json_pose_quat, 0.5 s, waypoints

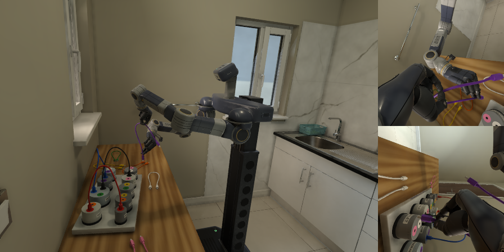R 509 -131 994, 67 40 -62, -39 91 16, 0, tips 15 36 125, 16 53 126, 7 43 65, -10 40 58, -21 40 53. L 510 -128 1170, 21 -16 -97, 60 80 0, 0, tips 18 -39 107, 19 -53 109, 6 -45 62, -10 -43 56, -22 -42 51. Base. Camera 641 1100 1504, -31 -92 -26, -95 30 6
{"right": {"position": [0.509, -0.131, 0.994], "rotation": [0.404, -0.147, 0.889, 0.159], "gripper": 0.000, "thumb": [0.015, 0.036, 0.125], "index": [0.016, 0.053, 0.126], "middle": [0.007, 0.043, 0.065], "ring": [-0.010, 0.040, 0.058], "little": [-0.021, 0.040, 0.053]}, "left": {"position": [0.510, -0.128, 1.170], "rotation": [0.125, 0.313, 0.940, -0.042], "gripper": 0.000, "thumb": [0.018, -0.039, 0.107], "index": [0.019, -0.053, 0.109], "middle": [0.006, -0.045, 0.062], "ring": [-0.010, -0.043, 0.056], "little": [-0.022, -0.042, 0.051]}, "base": [0.000, 0.000, 0.000]}

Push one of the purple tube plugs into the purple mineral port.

{"right": {"position": [0.529, -0.126, 0.995], "rotation": [0.408, -0.136, 0.891, 0.147], "thumb": [0.018, 0.064, 0.114], "index": [0.022, 0.026, 0.113], "middle": [0.007, 0.044, 0.063], "ring": [-0.010, 0.043, 0.055], "little": [-0.021, 0.042, 0.051]}, "left": {"position": [0.520, -0.115, 1.164], "rotation": [0.155, 0.320, 0.933, -0.057], "thumb": [0.022, -0.066, 0.086], "index": [0.025, -0.028, 0.087], "middle": [0.007, -0.044, 0.063], "ring": [-0.011, -0.043, 0.056]}}
